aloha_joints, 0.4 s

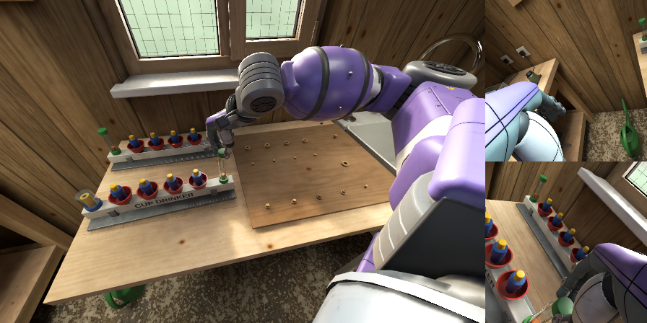R joints 107 80 -76 136 61 -75 60, 436 -260 173, 0 0 -100, 100 -1 0, 19, tips 15 31 124, 23 64 125, 6 66 125, -10 43 56. L joints 127 89 -61 121 91 -92 32, 400 361 340, 0 0 -100, -100 0 0, 96, tips 15 12 123, 21 -106 124, 4 -106 125, -13 -107 122. Torso joints 427. Base. Head -44 44. Camera 148 -57 472, 52 -50 -70, -69 -72 0
[2.218, 1.547, -1.070, 2.109, 1.584, -1.614, 0.561, 1.00, 0.015, 0.012, 0.123, 0.021, -0.106, 0.124, 0.004, -0.106, 0.125, -0.013, -0.107, 0.122, 1.867, 1.398, -1.323, 2.378, 1.064, -1.305, 1.040, 0.20, 0.015, 0.031, 0.124, 0.023, 0.064, 0.125, 0.006, 0.066, 0.125, -0.010, 0.043, 0.056, 0.427, 0.000, 0.000, 0.000, -0.765, 0.769]

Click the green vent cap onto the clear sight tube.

[2.218, 1.548, -1.071, 2.108, 1.585, -1.612, 0.560, 1.00, 0.015, 0.012, 0.123, 0.021, -0.106, 0.124, 0.004, -0.106, 0.125, -0.013, -0.107, 0.122, 1.852, 1.380, -1.331, 2.379, 1.038, -1.303, 1.062, 0.05, 0.016, 0.041, 0.121, 0.023, 0.060, 0.123, 0.006, 0.059, 0.122, -0.010, 0.044, 0.056, 0.427, 0.000, 0.000, 0.000, -0.764, 0.768]
